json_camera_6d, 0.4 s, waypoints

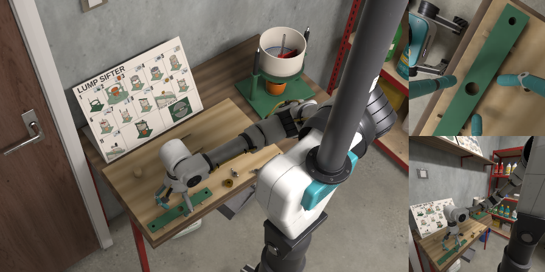R -83 227 1699, 0 59 81, -58 -66 48, 63, tips 0 -38 199, 33 19 199, -33 19 199. Base. Camera 1543, 0 -59 -81
{"arm": {"position": [-0.083, 0.227, 1.699], "rotation": [-0.811, 0.471, -0.347, -0.585, -0.657, 0.476], "gripper": 0.063, "thumb": [0.000, -0.038, 0.199], "index": [0.033, 0.019, 0.199], "middle": [-0.033, 0.019, 0.199]}, "base": [0.000, 0.000, 0.000]}

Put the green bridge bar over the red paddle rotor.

{"arm": {"position": [-0.083, 0.233, 1.706], "rotation": [-0.811, 0.470, -0.348, -0.585, -0.656, 0.477], "gripper": 0.063, "thumb": [0.000, -0.037, 0.199], "index": [0.032, 0.019, 0.199], "middle": [-0.033, 0.019, 0.199]}, "base": [0.000, 0.000, 0.000]}
